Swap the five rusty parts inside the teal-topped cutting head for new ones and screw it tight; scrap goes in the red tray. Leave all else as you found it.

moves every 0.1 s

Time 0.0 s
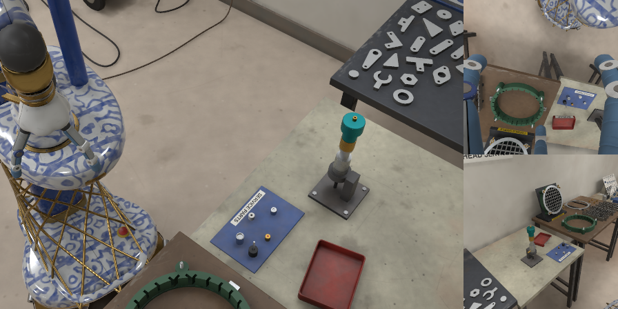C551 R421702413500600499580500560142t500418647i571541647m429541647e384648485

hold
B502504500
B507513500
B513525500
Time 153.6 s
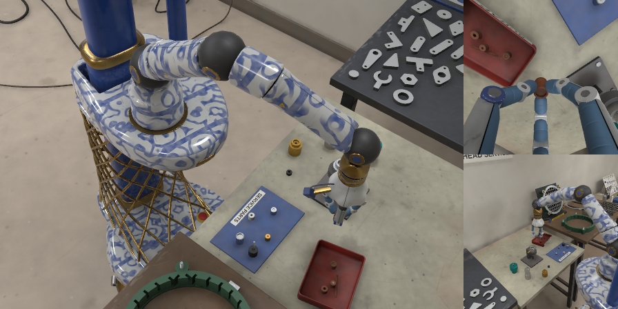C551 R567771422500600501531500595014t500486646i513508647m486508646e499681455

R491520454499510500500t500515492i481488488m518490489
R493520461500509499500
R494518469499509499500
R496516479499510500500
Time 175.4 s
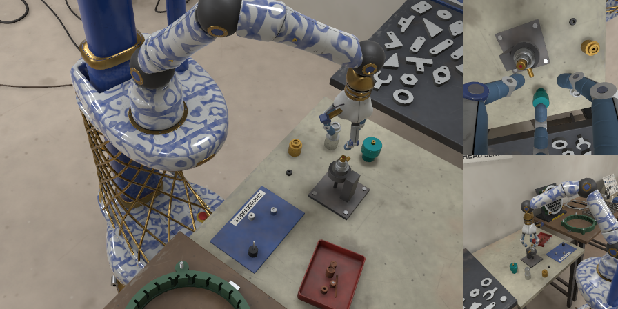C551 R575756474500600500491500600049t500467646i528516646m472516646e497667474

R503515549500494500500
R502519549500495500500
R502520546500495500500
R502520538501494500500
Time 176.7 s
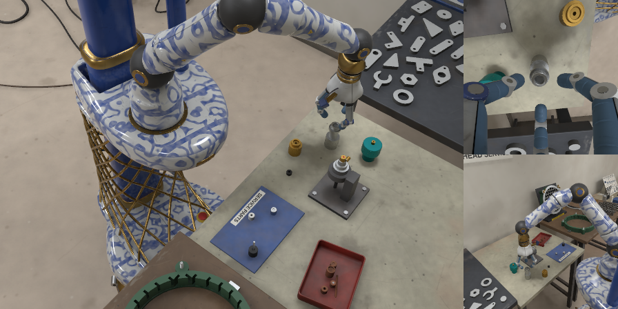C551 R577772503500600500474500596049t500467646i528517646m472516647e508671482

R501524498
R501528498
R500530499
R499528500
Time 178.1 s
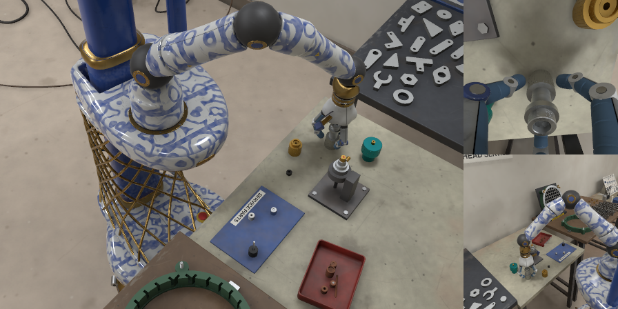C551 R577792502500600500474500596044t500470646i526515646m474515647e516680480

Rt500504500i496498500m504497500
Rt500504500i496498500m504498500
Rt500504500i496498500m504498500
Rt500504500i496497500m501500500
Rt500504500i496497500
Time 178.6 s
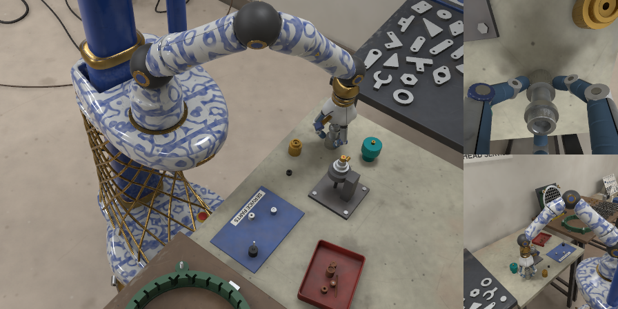C551 R577792502500600500474500596036t500474646i522513647m477513647e516680480

Rt500503499i496497498m506497498
Rt500509496i488493494m515492494
R500499500t500511495i485491492m518490492
R500492500500499500500
R500483500500498500500t500511495i484492492
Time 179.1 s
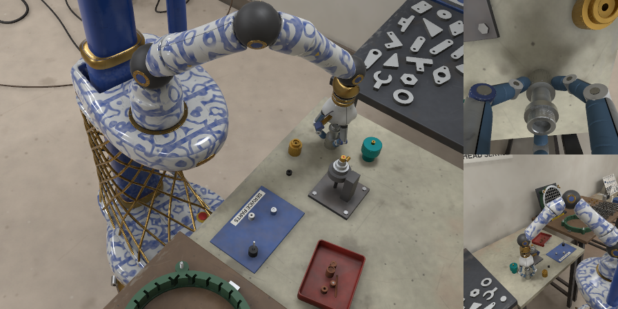C551 R577791502500600500473500596032t500476646i521512646m479512646e515679480

R500471498500497500500t500513494i482491491m518489491
R500461494500495500500t500515493i480490489m520488489
R499456488500494500500t500516493i479490489m521487488
R498454482500494500500t500515493
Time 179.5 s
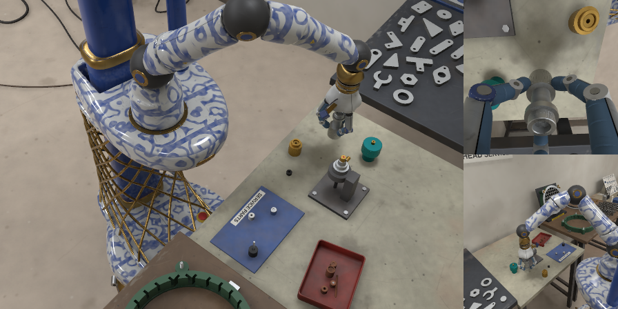C551 R577776499500600500467500594032t500477646i521512646m479512646e509673479

R498457474500494500500
R499461467500494500500
R498467461500494500500
R498472458500494500500
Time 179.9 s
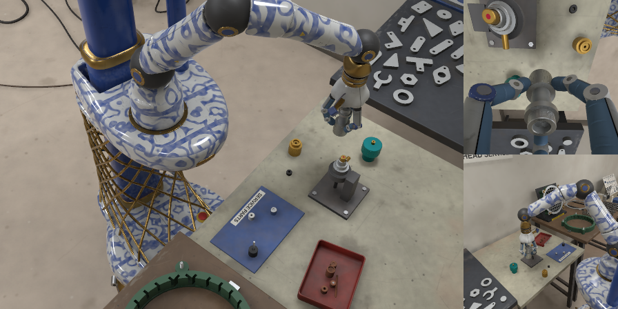C551 R576759486500600500458500591032t500477646i521512646m479512646e500668475

R498477458500494500500
R498482460500494500500
R498487466500494500500
R498491472499494500500
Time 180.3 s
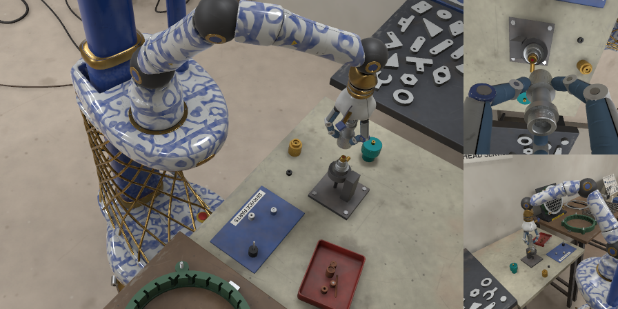C551 R575751468500600501450499587032t500477646i521512646m479512646e496668469

R498498480499494500500
R499503487500495500500
R500503494500497500500
hold
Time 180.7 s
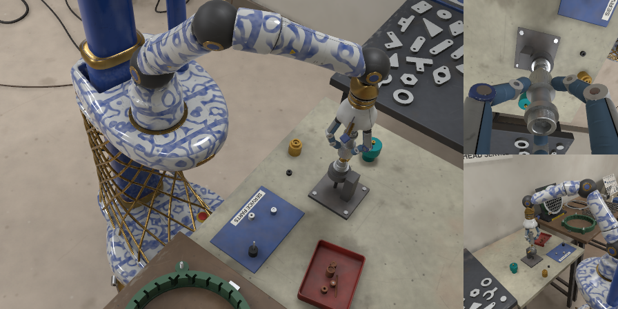C551 R575752462500600500444500583032t500477646i521512646m479512646e496669467

R499499500
hold
hold
hold
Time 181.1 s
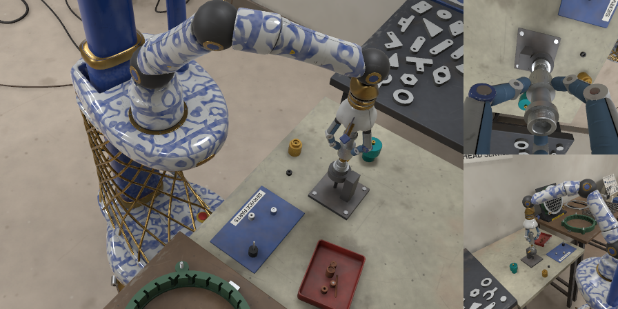C551 R575752462500600500444500583032t500477646i521512646m479512646e495669467

R500505501
R499513501
R499517500
R500515500
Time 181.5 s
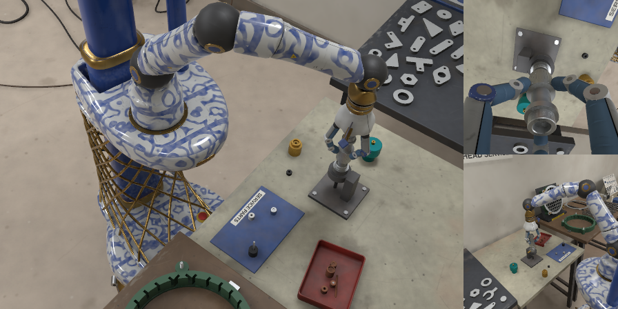C551 R574757462500600500444500583032t500477646i521512646m479512646e496671466

R500513500
R500510500e502505494
R500507500
R499504500
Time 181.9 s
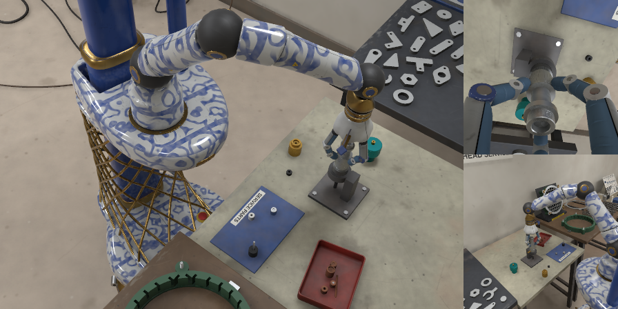C551 R575762462500600500444500583032t500477646i521512646m479512646e498673464

R499502500
hold
Ri479491489
hold
R500498500500504500500t500516493i478490488m522486487
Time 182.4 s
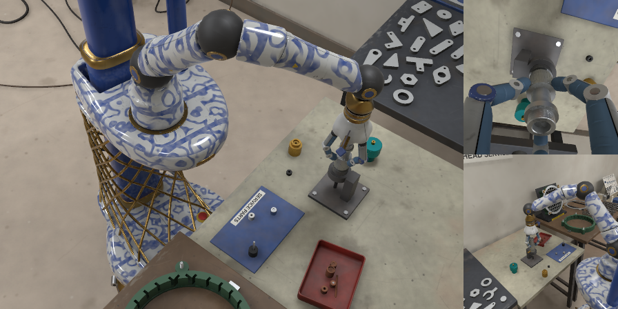C551 R574763462500600500444500583032t500477646i520512646m479512646e498673464

R500498500500523500500i477489488m523485487
R500499499500544500500t500517492
R500499499499553501500
R500499499499555501500
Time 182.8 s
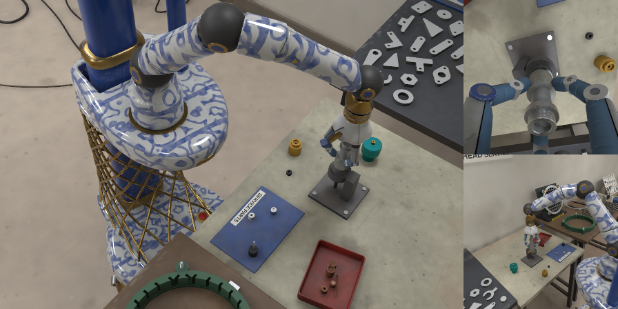C551 R574763462500600500485500599031t500477646i520512646m479512646e499671468

R500499499500556501500
R500499499500556500500
R500499499500555500500
R500499499500555501500i476489487
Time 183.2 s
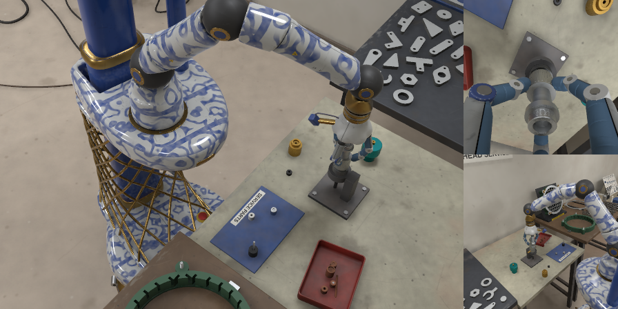C551 R574763462500600500563500577031t500477646i521512646m480512646e500668474

R500499499500555501500
R500499499499556501500
R500499499499556501500
R500499499500555501500
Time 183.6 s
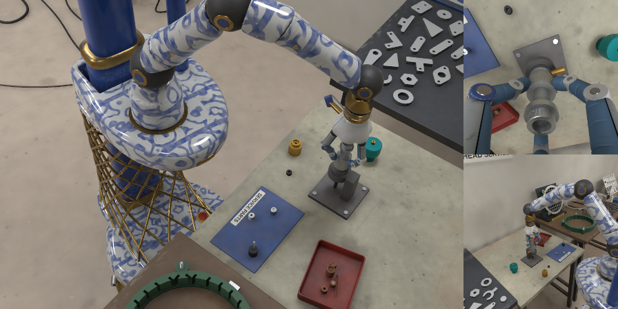C551 R575763462500600500600500494031t500477646i521512646m480512646e502667479

R500499498500555500500
R500500498500555501500
R500500498500555501500
R500500498500556501500
